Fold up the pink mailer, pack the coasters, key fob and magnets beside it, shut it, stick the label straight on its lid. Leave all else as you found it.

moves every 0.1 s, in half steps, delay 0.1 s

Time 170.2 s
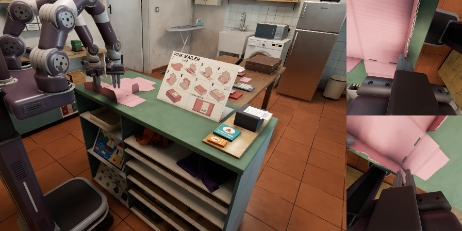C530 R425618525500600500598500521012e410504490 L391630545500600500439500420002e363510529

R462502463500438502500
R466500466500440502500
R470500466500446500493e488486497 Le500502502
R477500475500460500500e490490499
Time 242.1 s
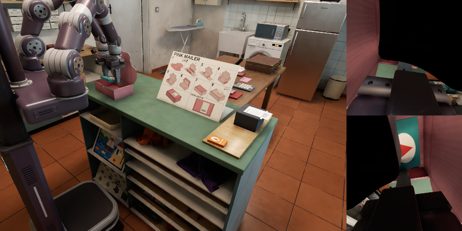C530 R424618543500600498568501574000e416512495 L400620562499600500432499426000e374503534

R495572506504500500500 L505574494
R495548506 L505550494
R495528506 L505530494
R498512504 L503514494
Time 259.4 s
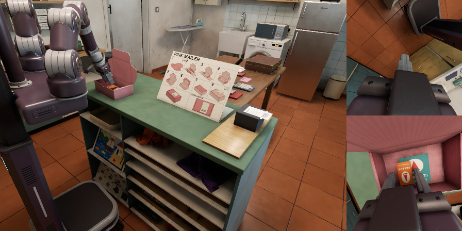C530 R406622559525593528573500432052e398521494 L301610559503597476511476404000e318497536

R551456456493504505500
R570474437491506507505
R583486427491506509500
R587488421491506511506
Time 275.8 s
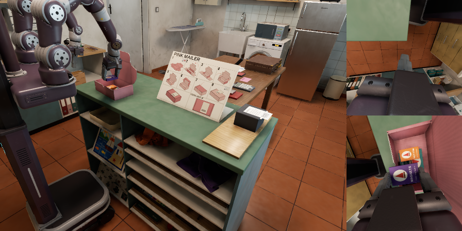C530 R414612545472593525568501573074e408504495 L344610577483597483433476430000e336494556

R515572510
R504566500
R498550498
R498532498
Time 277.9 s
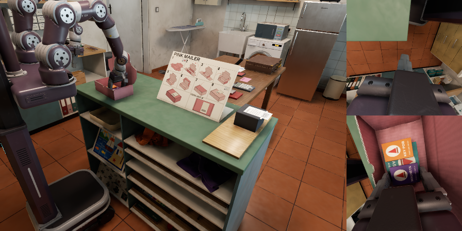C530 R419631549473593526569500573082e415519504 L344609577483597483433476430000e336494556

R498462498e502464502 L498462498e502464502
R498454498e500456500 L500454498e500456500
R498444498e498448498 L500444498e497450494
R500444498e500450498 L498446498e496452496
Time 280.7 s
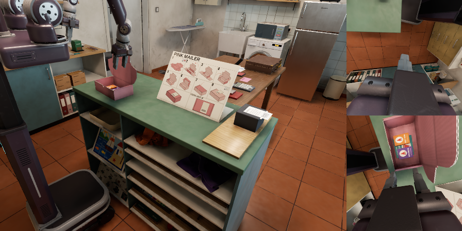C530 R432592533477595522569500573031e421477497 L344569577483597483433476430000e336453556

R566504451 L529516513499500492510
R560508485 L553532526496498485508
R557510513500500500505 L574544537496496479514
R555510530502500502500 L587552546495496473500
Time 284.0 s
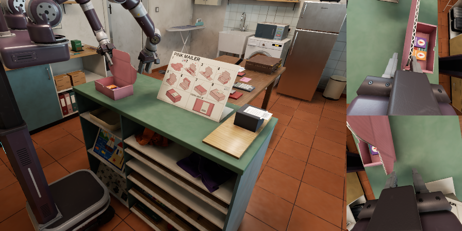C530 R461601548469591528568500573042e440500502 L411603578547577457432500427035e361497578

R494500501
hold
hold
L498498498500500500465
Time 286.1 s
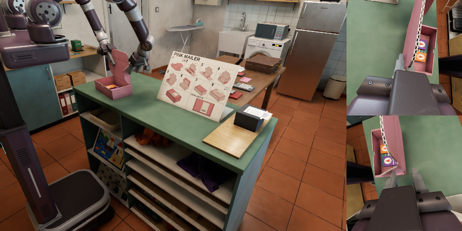C530 R445602548456580541568500573042e438499499 L411603578547577456431500427007e361498578

R471500525505500507500
R473498523506500505500
R482498516
R491498509
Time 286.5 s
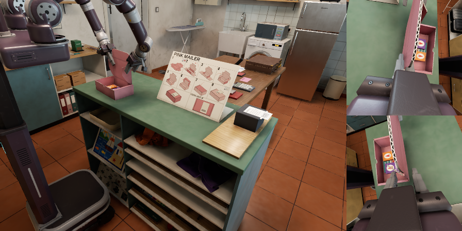C530 R440602552453577543568500574042e437501502 L411603578547577456432500427006e361498578

R495498506500502500490
R500498504
R504498504502500500492
R504498504
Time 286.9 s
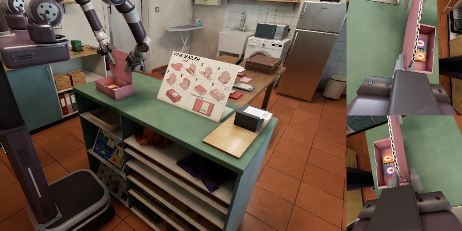C530 R439602554453577543568500573032e436501502 L411603578547577457432500426006e361498578

R504498502
hold
hold
R500498498500502500475
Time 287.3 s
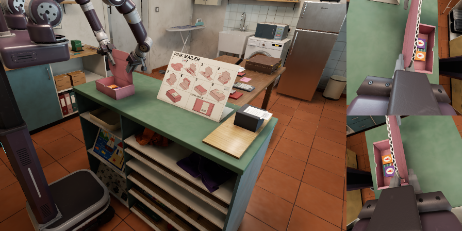C530 R440602555452576544568500574025e437502503 L412603578548577457433500426006e361498578

hold
hold
R500498500
hold
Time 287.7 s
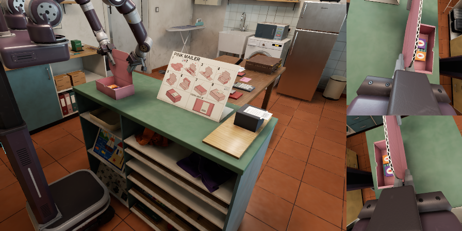C530 R440602555452576543568501574007e437502503 L412603578548577457432501426006e361498578

hold
L496498498500500502536
hold
hold
R498498498500500498500
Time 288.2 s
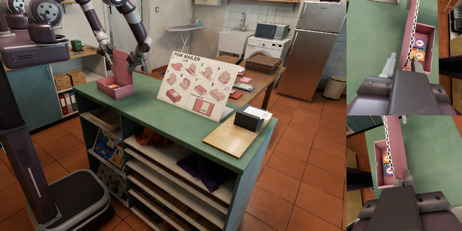C530 R440602555452576544568500573007e437502503 L411603578547577457432501426043e361497578

L491498505
L480496516504500504500
R498498500 L460494534509500509500
L440492554516500516500
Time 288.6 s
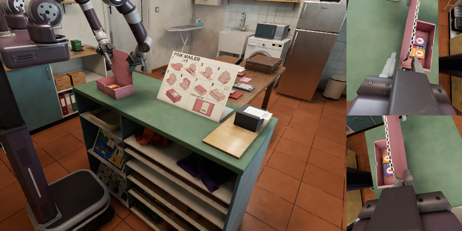C530 R440602555452576544568500573007e437502503 L409602581545579458432500426042e360497579

L430492567520500520500
L433490573520500522500
L458494568518500520500
L491496557514500516500
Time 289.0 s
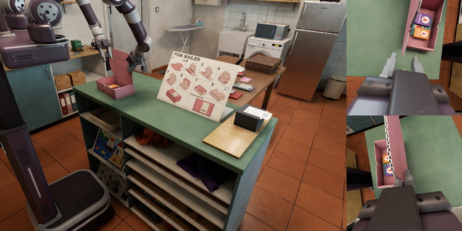C530 R440602555453576544568500573007e437502503 L395601595534589469432501426042e354491581

L520502533509500511500
L537504508504500504500
L536506484498500498500
L522506466495500493500
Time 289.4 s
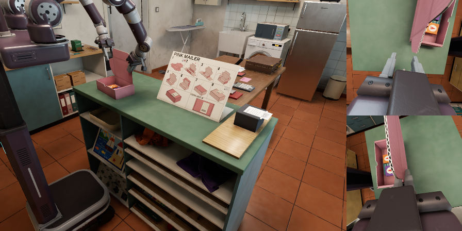C530 R440602555452576544568500574007e437502503 L400602601529592473432500427042e357493582

L507504457493500491500
L498504447491500491500
L498504445489498489500
L506504448488498485500
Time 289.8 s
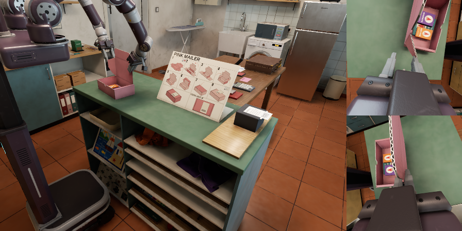C530 R441601554453577544568500573007e437502502 L401602593533589469431500427043e358493581

L509506455486498484500
L512504465487498486500
L511502473491500489500
L510500479493500491500
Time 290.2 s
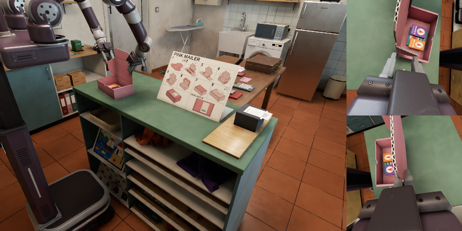C530 R440602555453576544568500573007e437502502 L403603584542582461432500427042e357495580

L512504479495500493500
L519508474493500493500
L528510469493500493500
L530512467495502493500
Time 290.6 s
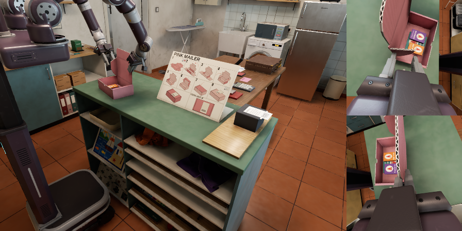C530 R441601554454577544569499573007e437502502 L406604582546579459433501426043e358497580

L528514465
L522514466
L519514472494508499490
L515506492498506500500
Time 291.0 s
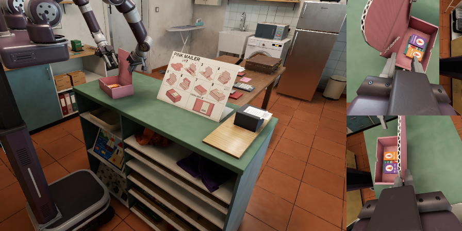C530 R441601554454577544569500572007e437501502 L409606578548577459434501425042e360499578

L506498501500504500490
L502496502
hold
hold
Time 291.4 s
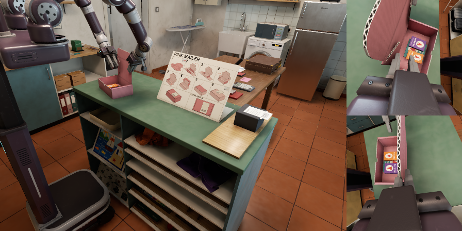C530 R441602555453576545569499573007e436502502 L411607578547577457432500426024e362501578

hold
L500498500500500500476
hold
hold
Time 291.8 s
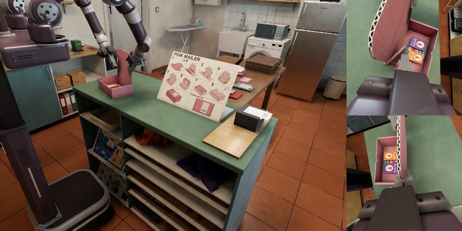C530 R440602555453576545569499573007e436502502 L411606578547577457432500427000e362501578

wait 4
L495498493
L491498491
L483496488
L473494489502500502500
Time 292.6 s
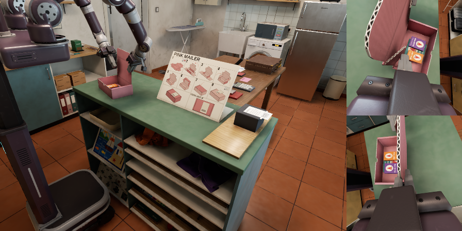C530 R440602555453576545568500573007e436502502 L410606577547577457432500427000e361500578

L466490498506500505500
L460486512507500509500
L460482530511500511500
L463482544515500514526
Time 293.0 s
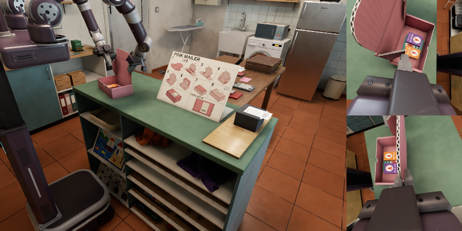C530 R440602555453576544568500573007e436502503 L404605577545580459432500426000e358496578

L468482551516502518500
L474484549516502518540
L481486540513500514516
L489490527507498509500
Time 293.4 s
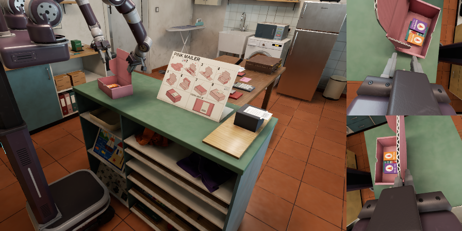C530 R440602555453576544568500573007e436502503 L398602586536587467432501427039e356490578

L494496513506500505500
hold
L498498498
hold
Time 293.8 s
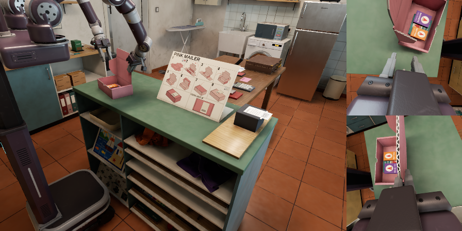C530 R440602555453576544568500573007e436502503 L396600592532591472432501427042e355488579

hold
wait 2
L496498496
hold
hold
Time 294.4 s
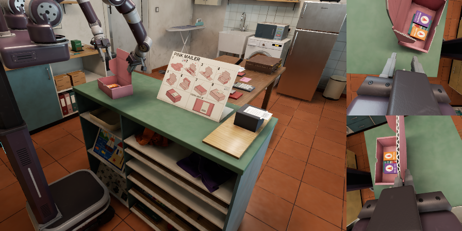C530 R440602555453576544568500573007e436502503 L396600591531591472432501427042e355488578

hold
L506500501498502500500
L516504502494506497500
L528508503493512495500
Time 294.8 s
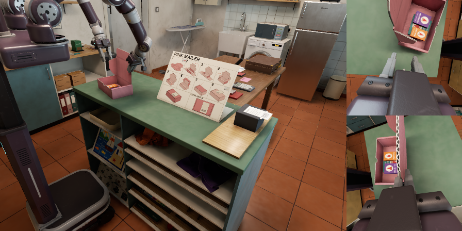C530 R440602555453576544568500573007e436502503 L397600592531590470431500427042e356489579

L536510502491516491500
L539510492487514486500
L540508482483510486500
L537508472483506486500
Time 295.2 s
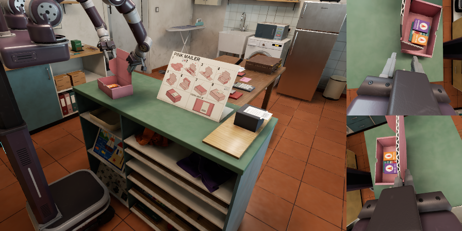C530 R440602555453576544568500573007e436502503 L405603591534585460424499435042e359496581

L530508465485502486500
L526508465489500489500
L524508468493498491500
L519508472
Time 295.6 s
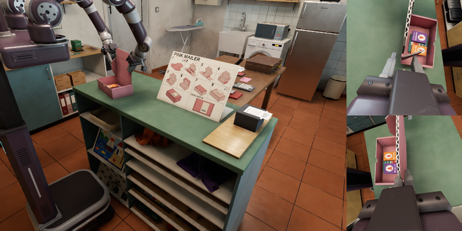C530 R440602555453576544568500573007e436502503 L411605585539578451423499437042e362503582

L512506479498500498500
L507502489
Re500504502 L504500498500500500490e507502505
L504498502
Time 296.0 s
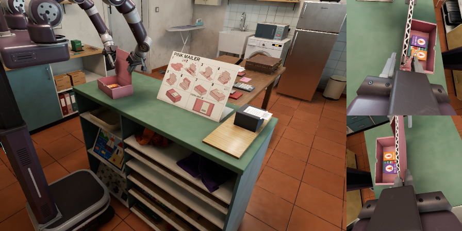C530 R440602555453577544568500573007e436502503 L414606581541577450423499436042e364505580

L504500502500500498492
L504500502
hold
hold
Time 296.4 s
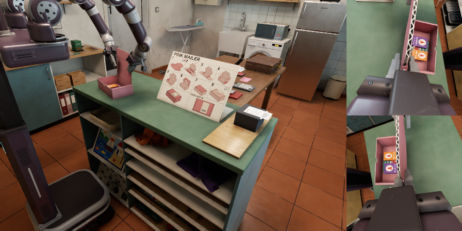C530 R440602555453577544569500573007e436502502 L415607582541576450423500437024e365506581

L500498500500498500476
hold
hold
hold
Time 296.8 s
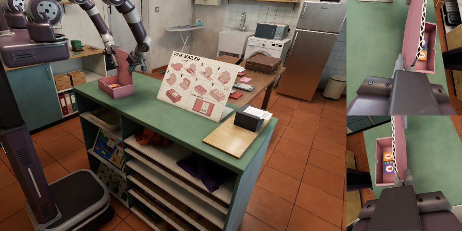C530 R440602555454577545569499573007e436502502 L415607582540576449423499437008e365506581

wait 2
L498496500502496498500
L496494496502494498500
L493490491502490498500
L489486487500486498500
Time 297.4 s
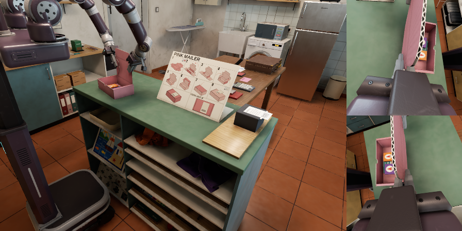C530 R440602555453576545568499573007e436502502 L414606582541577451424499435008e364505581

L488484483500486498500
L488486483498488498500
L492488485498490500500
L495490489498492500500
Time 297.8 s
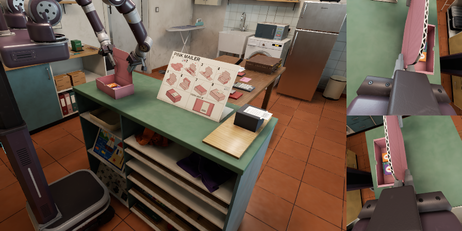C530 R440601554452576544568500574007e437502502 L412604579546577455430500428008e363500579

L497494494
hold
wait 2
L500498496
L500500496
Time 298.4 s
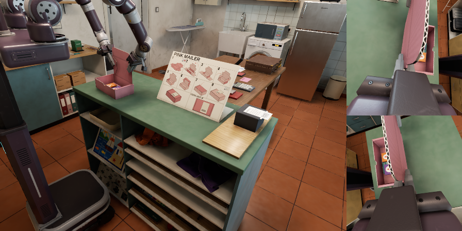C530 R440602554452576544567500574007e437502502 L411604578546577456432499427008e362498579

L498506496
L498510498
L498512498
L500510496
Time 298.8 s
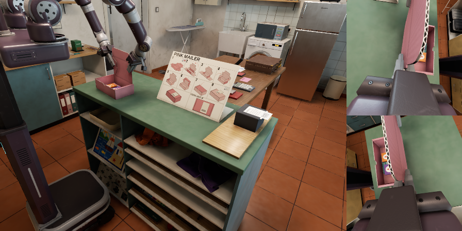C530 R440602555453577543567500574007e436502503 L411605578547576455432499427008e362500579

hold
L501504494
hold
hold
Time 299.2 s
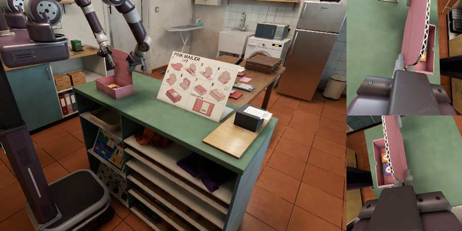C530 R440602555453577543568500574007e436502503 L411606579547576455432499427008e362501579

R500498500502502502519
hold
hold
R498498498
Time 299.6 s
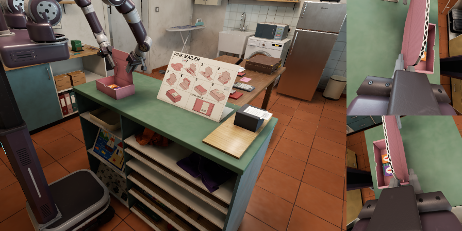C530 R440602555453577543568500573026e436502503 L411606578547576456432499427008e362501579

hold
R497498494
R499496490500500500516
R506490483498500498500
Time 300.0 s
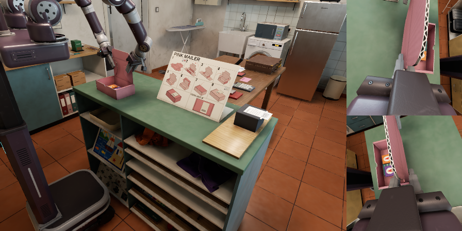C530 R440602554453577544568500573026e436502502 L411606578547576456432499427008e362501579

R513484475495500493500
R524470468489500487500
R532456465484500482494
R540442470478500479500
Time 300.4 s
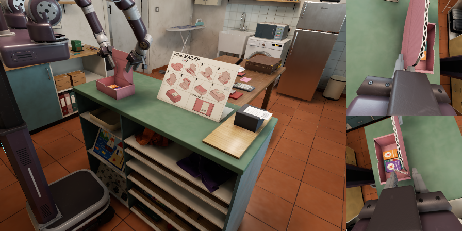C530 R443599550457580541568500573042e436497500 L411606578547576456432499427008e362501579

R542434481476498477481
R534434498477498475500
R522442517478500477483
R498454536482500482500
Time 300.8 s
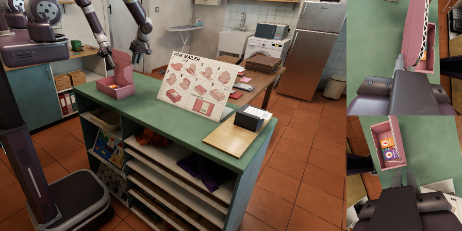C530 R452586546471592528568499573017e432483499 L411606578547576456432499427008e362501579

R470470551489498489500
R443482562494498495500
R426490566
R420494567
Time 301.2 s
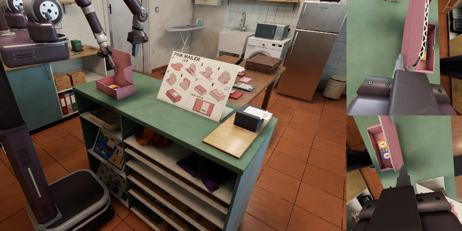C530 R447579556480596519568500573000e424478505 L411606578547576456432499427008e362501579

R420496565
R421496559
R426498550502500500510
R438504531
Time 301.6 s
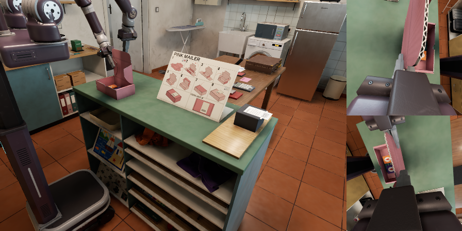C530 R430578571480596518568500573000e415479513 L411606578547576456432499427008e362501579

R454512511502500500524
R469520492
R476530483500500502513
R482542482
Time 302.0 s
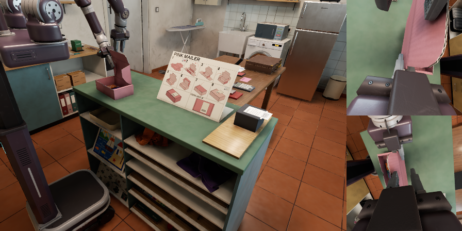C530 R420580575481596519568499574033e410480516 L411607578547576456431500427008e362501579

R489546487500502502503
R495548491
R498542496502500500496
R500532498
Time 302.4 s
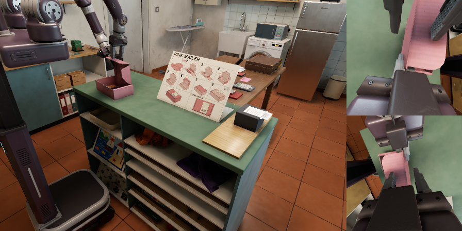C530 R417587573479596518568501573050e410484517 L411607578547576455431499427008e362501579

R500522498
hold
R500508496
hold
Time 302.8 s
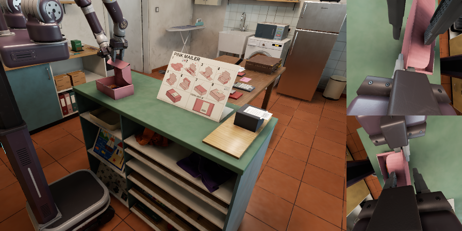C530 R418592573479596518568501573046e410487518 L411607578547577456432500427008e362501579

hold
hold
R500508496
hold
hold
L500496498500498500518
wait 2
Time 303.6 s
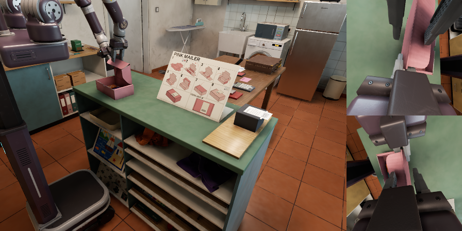C530 R417592573479596518568501573046e410487518 L411606578547577456432500427025e362501579

hold
L500498496
L496500496
L488502497500500502511
L480506500502500502500
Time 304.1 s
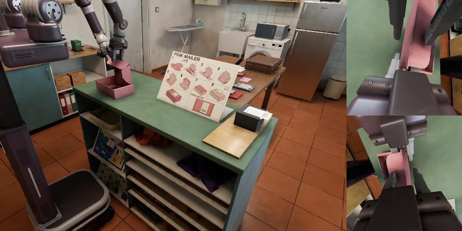C530 R417592572479596518568501573046e410487518 L411607578547576456432500427026e362501579

L473506509506500505507
L465504526509502509500
L454506531513502514500
L447512522516502518500
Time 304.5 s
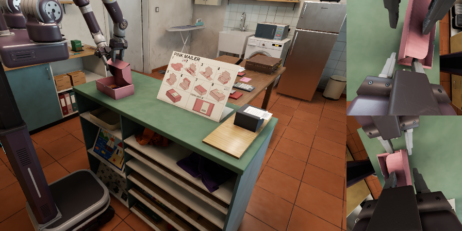C530 R417592572479596518568501573046e410487518 L405608581544580459432500427044e360500581

L447522502520502520516
L452530480520502520500
L464536464518500520510
L482536460514500516500
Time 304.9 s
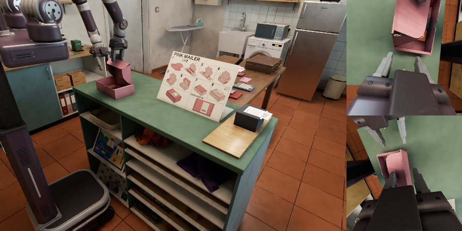C530 R417592572479596518568501573046e410487518 L394612582533589469431500428060e358497579

L496530467509500511500
L503520476505500507500
L506510487
hold
